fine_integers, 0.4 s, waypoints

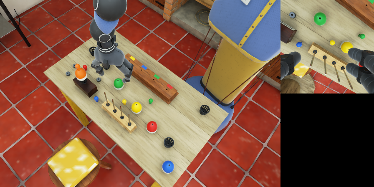R 763 -150 249, -6 1 -100, -65 76 5, 84, tips 0 -59 177, 15 47 178, -15 47 178. Base. Camera 981 293 992, -30 -36 -88, -80 60 2
76255,-14983,24914,10690,-28927,-494,8358,0,-5929,17668,1517,4679,17802,-1517,4679,17802,0,0,0

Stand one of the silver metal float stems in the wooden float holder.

78424,-12531,23960,14668,-26808,-402,4916,0,-4123,17670,1517,2751,17810,-1517,2751,17810,1,9,2
